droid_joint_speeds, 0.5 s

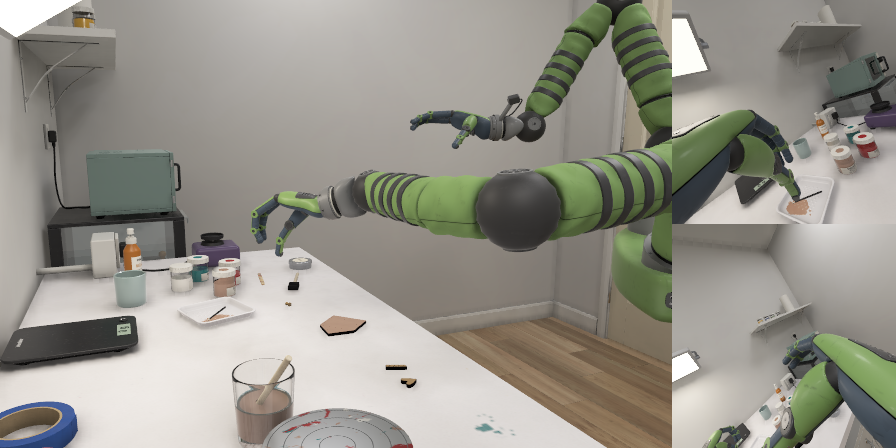R joints -7 14 -2 142 -19 -58 52, 586 -85 378, 52 80 -30, 84 -41 36, 118, tips 15 -28 141, 23 110 144, 6 110 144. L joints 53 80 76 100 14 -53 -93, 832 287 162, 60 -3 -80, -79 -19 -58, 30, tips 15 -18 147, 23 -64 144, 6 -64 144. Torso joints 464. Camera 258 1266 400, 40 -90 -17, -92 -40 -1

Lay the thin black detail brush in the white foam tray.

done
